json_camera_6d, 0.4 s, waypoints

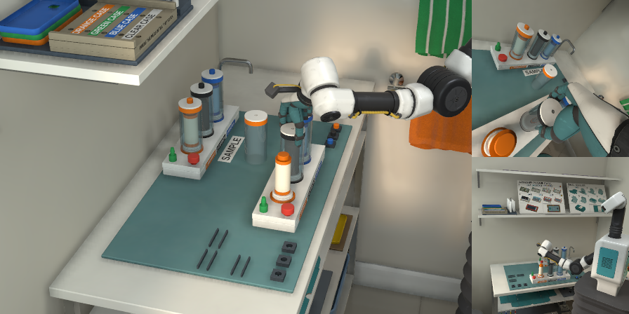R 134 -53 1854, 1 86 52, -30 -49 82, 50, tips 14 14 124, 24 79 126, 6 79 125, -10 42 56, -22 42 51. Base. Camera 1889, -1 -86 -51
{"arm": {"position": [0.134, -0.053, 1.854], "rotation": [-0.954, 0.158, -0.253, -0.299, -0.491, 0.819], "gripper": 0.050, "thumb": [0.014, 0.014, 0.124], "index": [0.024, 0.079, 0.126], "middle": [0.006, 0.079, 0.125], "ring": [-0.010, 0.042, 0.056], "little": [-0.022, 0.042, 0.051]}, "base": [0.000, 0.000, 0.000]}

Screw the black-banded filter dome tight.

{"arm": {"position": [0.134, -0.054, 1.854], "rotation": [-0.999, 0.025, -0.031, -0.039, -0.519, 0.854], "gripper": 0.035, "thumb": [0.018, 0.041, 0.119], "index": [0.022, 0.065, 0.124], "middle": [0.006, 0.063, 0.121], "ring": [-0.011, 0.042, 0.056], "little": [-0.022, 0.042, 0.051]}, "base": [0.000, 0.000, 0.000]}
